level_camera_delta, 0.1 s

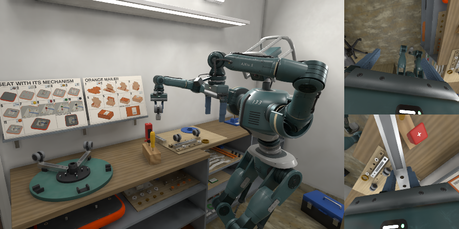R -86 335 1386, 0 100 1, -100 0 -2, 30. L 168 206 799, 0 100 0, -27 0 96, 110. Base. Camera 1408, 0 25 97, 100 -1 0

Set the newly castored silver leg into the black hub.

R500499500499500500470 L500500500 B560524501
